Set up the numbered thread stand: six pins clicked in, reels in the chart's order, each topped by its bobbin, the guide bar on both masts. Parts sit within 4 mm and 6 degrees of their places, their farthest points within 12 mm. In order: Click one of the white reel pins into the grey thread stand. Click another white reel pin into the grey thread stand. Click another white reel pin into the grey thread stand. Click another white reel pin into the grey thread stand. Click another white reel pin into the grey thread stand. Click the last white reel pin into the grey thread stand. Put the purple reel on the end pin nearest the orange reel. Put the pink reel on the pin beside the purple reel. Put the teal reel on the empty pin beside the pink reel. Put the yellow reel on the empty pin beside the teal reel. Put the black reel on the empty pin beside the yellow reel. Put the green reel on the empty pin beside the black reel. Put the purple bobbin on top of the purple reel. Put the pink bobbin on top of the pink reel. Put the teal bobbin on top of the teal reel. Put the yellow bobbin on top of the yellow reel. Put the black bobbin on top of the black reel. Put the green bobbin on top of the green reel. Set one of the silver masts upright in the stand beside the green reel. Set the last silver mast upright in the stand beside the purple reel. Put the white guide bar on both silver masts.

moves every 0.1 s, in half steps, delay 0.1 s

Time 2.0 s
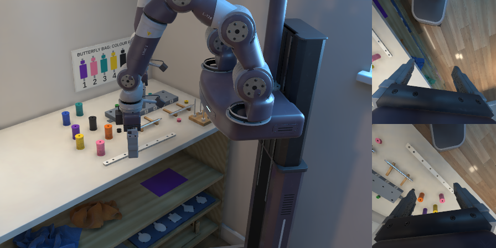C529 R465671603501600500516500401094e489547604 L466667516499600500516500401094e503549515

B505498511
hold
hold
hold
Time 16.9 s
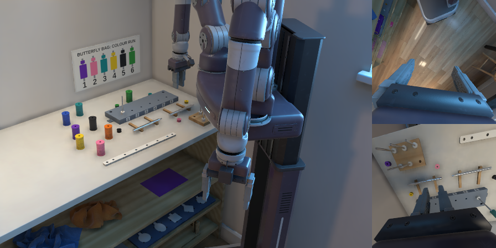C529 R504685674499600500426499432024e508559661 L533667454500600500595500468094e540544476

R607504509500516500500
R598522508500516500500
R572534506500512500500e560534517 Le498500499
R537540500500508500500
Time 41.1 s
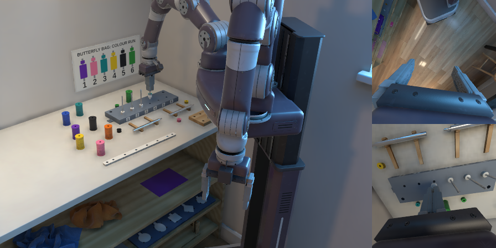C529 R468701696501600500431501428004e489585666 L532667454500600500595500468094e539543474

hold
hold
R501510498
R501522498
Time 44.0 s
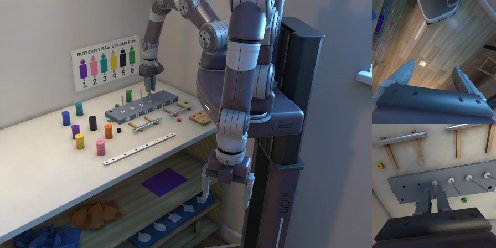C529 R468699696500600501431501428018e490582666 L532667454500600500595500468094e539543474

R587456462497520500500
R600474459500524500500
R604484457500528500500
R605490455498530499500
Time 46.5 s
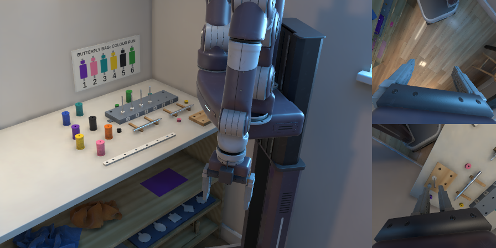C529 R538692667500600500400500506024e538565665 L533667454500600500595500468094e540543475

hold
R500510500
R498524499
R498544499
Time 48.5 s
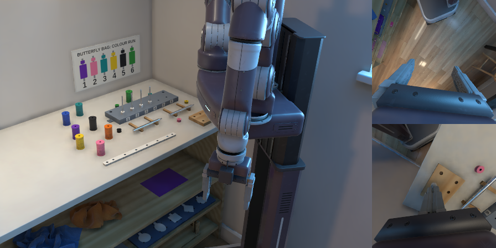C529 R537709667500600500400500506005e537582672 L533667454500600500595500468094e540543475

R445460534500478500500
R427472546499470502500
R415482554499468502500e431486506 Le502500501
R413486558500470500500e432494505
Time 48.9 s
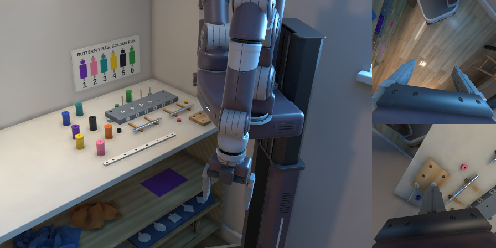C529 R527701674500600500400500490005e527574670 L533667454500600500595500468094e540543475

R414490556500472500500e439500495 Le498498496
R415490554500474500500e448506494
R414488553502478501500e448510497
R413488555502480501500e451512499
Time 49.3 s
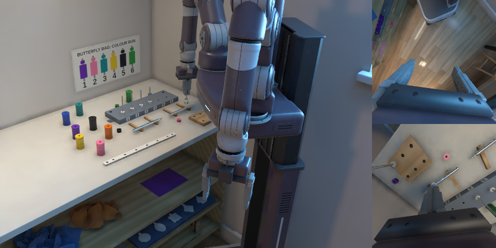C529 R509699686501600499405501470005e513574670 L533667454500600500595500468094e539543475

R411488556500482503500
R414490556500484503500
R417498556502486501500
R422508552500488500500
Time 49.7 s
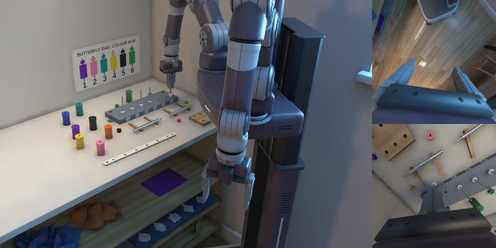C529 R490696698500600500410500457005e503577670 L533667454500600500595500468094e540543475

R440520538500490500500
R470528520
R492524507
R502510501
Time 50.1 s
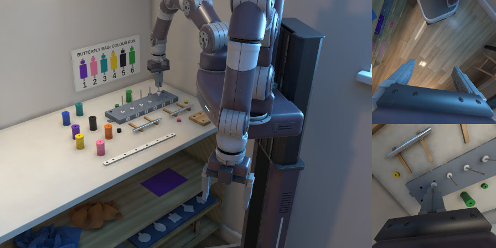C529 R477700706501600499413501451005e497586671 L532667455500600500595500468094e540543475

hold
hold
hold
hold
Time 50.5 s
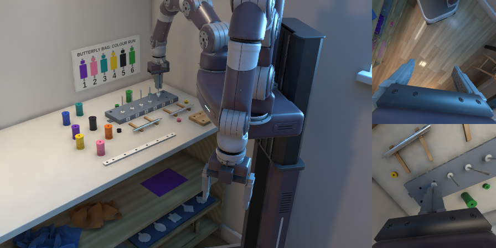C529 R478702706501600500413500451005e497588672 L533667454500600500595500468094e540543475

hold
R502498497
hold
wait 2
R500510500
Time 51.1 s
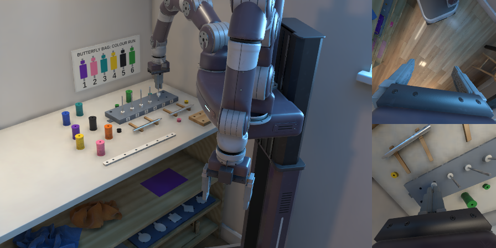C529 R478702706501600500413500451005e497587671 L533667454500600500595500468094e540543475

R500520500
R500522500
R500520500
R500520500
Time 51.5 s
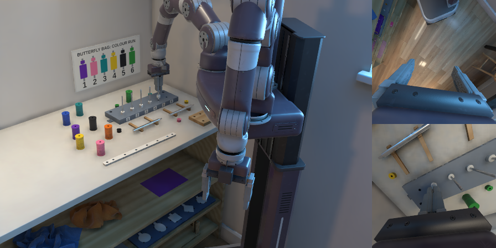C529 R478705706501600500413500451005e496591672 L533667454500600500595500468094e540543475

R500522497
R501526498502500501500
R501530498
hold
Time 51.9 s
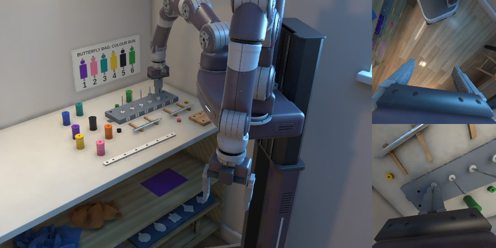C529 R477708706500600500413500451005e496594673 L533667454500600500595500468094e540543475

hold
R501516498
R501510498
R501502498
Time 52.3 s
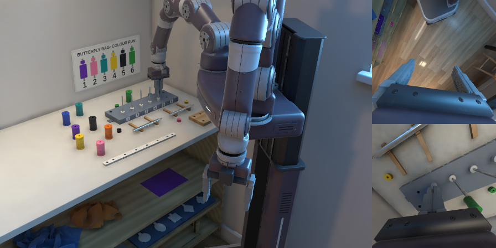C529 R477709706500600501413500451005e496594673 L533667454500600500595500468094e540543474

R501498498
R501496498
hold
hold
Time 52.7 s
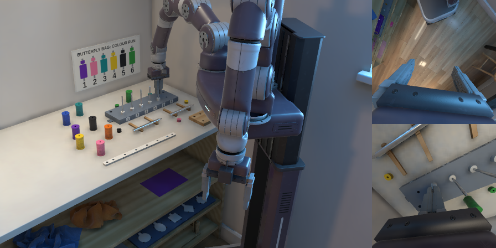C529 R477709706500600500413500451005e496594673 L532667455500600500595500468094e540543475

R501496498498500499513
hold
R501496498500500500500
hold
hold
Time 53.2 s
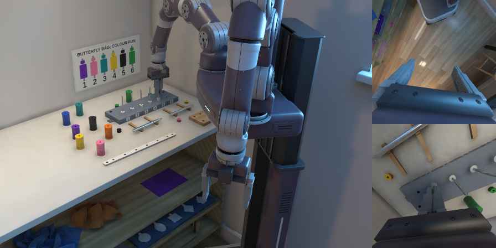C529 R477709707500600500413500451017e496594673 L532667455500600500595500468094e540543475

hold
R501490498
R501476498
R501452498
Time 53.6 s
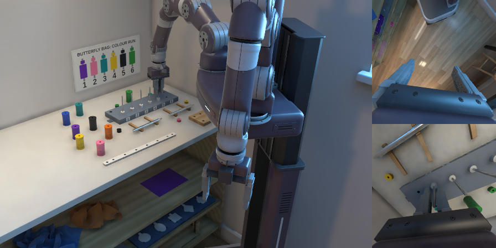C529 R477708706500600500413500451018e496593672 L533667454500600500595500468094e540543475

R505426496
R524418488500504500507
R552432474500510500500
R577454462498514499500
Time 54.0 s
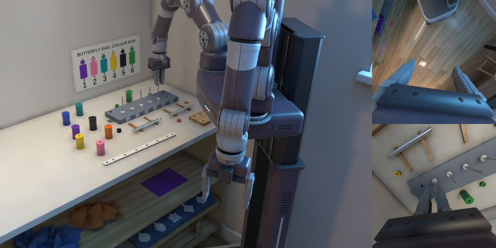C529 R479695706500600501412500452022e499581670 L532667454500600500595500468094e540543475

R592474456498516499500
R596486454498518499500
R596490454498522499500
R597490452498524499500
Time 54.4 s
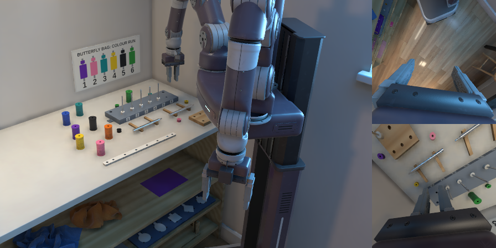C529 R497688697500600500407500462025e509569667 L533667454500600500595500468094e540543475

R597490452500524500500
R597490452500526500500
R597490452498530499500
R597490452498532499500
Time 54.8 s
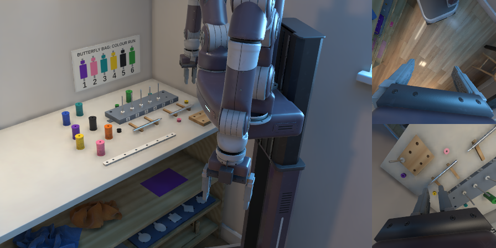C529 R517686687499600501402499480025e522563665 L533667454500600500595500468094e540543475

R597492452498534499500
R590502455500534497500
R581520460500532497500
R560534469498524499500
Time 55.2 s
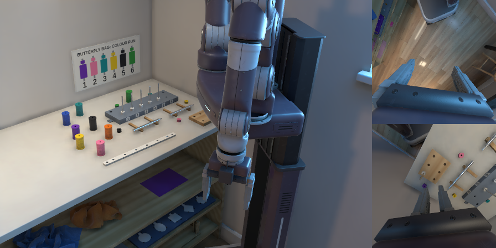C529 R536685678499600501400499504025e536559663 L533667454500600500595500468094e540543475

R530536483498514499500
R509528494
R501514498
hold
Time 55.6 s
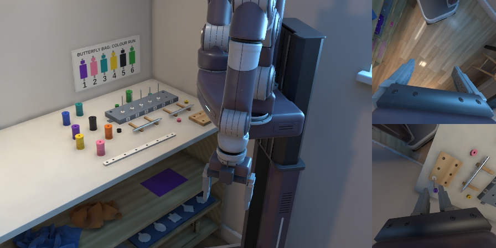C529 R544691674500600500401500515025e543565665 L533667454500600500595500468094e540543475

hold
R498510499
R497524500
R497544500
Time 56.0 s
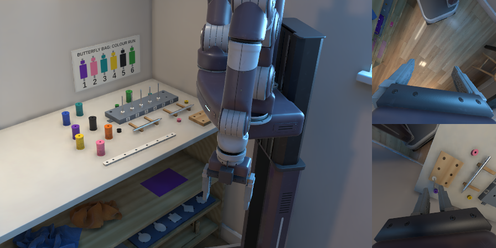C529 R544693674500600500401500515025e543566666 L533667454500600500595500468094e540543475

R497560500
R497562500
R500554500
R501538498
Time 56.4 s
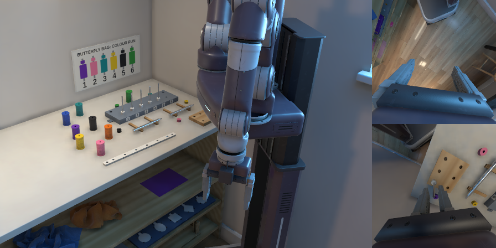C529 R544704674500600500401500515025e543577671 L533667454500600500595500468094e540543475

R498524499
R498510499
hold
hold
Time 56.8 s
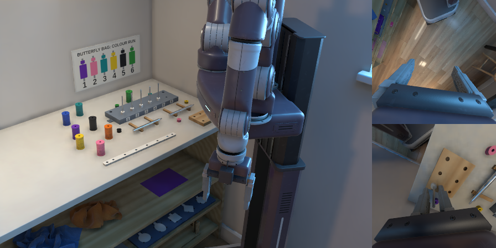C529 R544711674500600500401500515025e544583673 L533667454500600500595500468094e540543475

R500498500500500500476
hold
hold
hold
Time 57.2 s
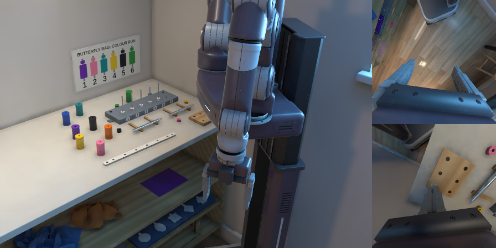C529 R544710674500600500401500515004e544583673 L533667454500600500595500468094e540543475

R498496499
R498482499
R493468502500498500500
R471458519500488500500
R444456539500478500500
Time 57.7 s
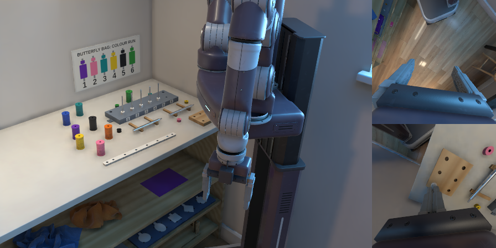C529 R544707674500600500401500515005e543580672 L533667454500600500595500468094e540543475

R421466556500470500500e431476489 Le498500499
R410478565500466500500e428492494
R406484567500468500500e429502502
R405486569500472503500e435506504 Le498500499
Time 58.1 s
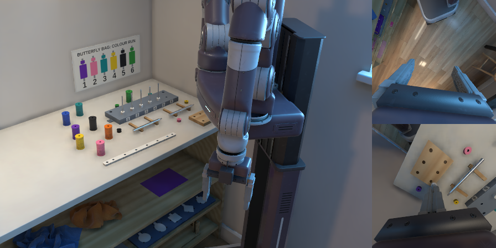C529 R529700685500600500400500495005e530575671 L533667454500600500595500468094e539543474

R405486569500474503500
R405486569502476501500
R406488567502478501500
R407490566502480501500
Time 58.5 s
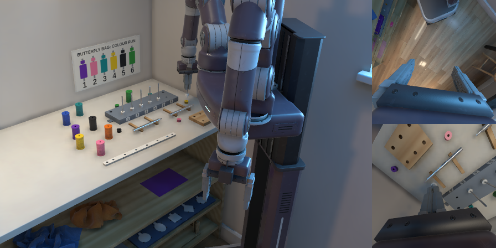C529 R509697700500600500403500475005e516577672 L533667454500600500595500468094e539543474

R407498566499482502500
R416508560499484502500
R446522540502490501500
R476532519
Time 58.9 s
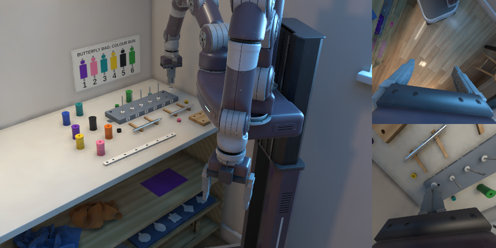C529 R490697713501600499407500462005e506585674 L533667454500600500595500468094e539543474

R495522506
hold
R501498498
hold
